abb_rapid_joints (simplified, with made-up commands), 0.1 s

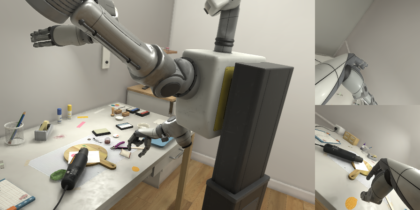R joints 49 14 -110 124 -19 -94 101, 327 135 86, 23 21 -95, 83 46 31, 24, tips 14 23 134, 16 78 135, 7 47 80, -11 43 71. L joints 34 120 -7 142 -126 88 2, 478 445 562, 97 2 -24, 5 -99 10, 104, tips 9 10 133, 25 -112 135, 7 -113 135, -11 -113 131. Torso joints 751. Camera -461 752 634, 70 -64 -30, -64 -76 11
T_ROB_R: MoveAbsJ [48.8,13.8,-110.2,123.8,-19.1,-94.2,101.2], v10, fine, tool0;
T_ROB_R: g_MoveTo 23.6;
T_ROB_R: Set_thumb [14.0,22.8,134.0];
T_ROB_R: Set_index [16.2,78.3,135.1];
T_ROB_R: Set_middle [6.8,46.7,80.1];
T_ROB_R: Set_ring [-10.7,43.2,71.1];
T_ROB_L: MoveAbsJ [33.5,120.4,-7.1,142.3,-126.0,87.6,1.8], v10, fine, tool0;
T_ROB_L: g_MoveTo 103.7;
T_ROB_L: Set_thumb [8.8,9.9,133.1];
T_ROB_L: Set_index [24.9,-112.5,134.8];
T_ROB_L: Set_middle [6.5,-112.5,135.3];
T_ROB_L: Set_ring [-11.3,-113.3,131.3];
Set_torso [750.6];

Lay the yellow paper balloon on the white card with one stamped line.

T_ROB_R: MoveAbsJ [41.6,9.7,-111.6,120.9,-20.5,-104.5,100.8], v300, fine, tool0;
T_ROB_R: g_MoveTo 23.5;
T_ROB_R: Set_thumb [14.4,22.6,134.1];
T_ROB_R: Set_index [15.7,78.0,135.1];
T_ROB_R: Set_middle [6.6,46.3,79.7];
T_ROB_R: Set_ring [-10.7,43.1,71.0];
T_ROB_L: MoveAbsJ [33.5,120.3,-6.9,142.2,-125.9,87.6,1.6], v10, fine, tool0;
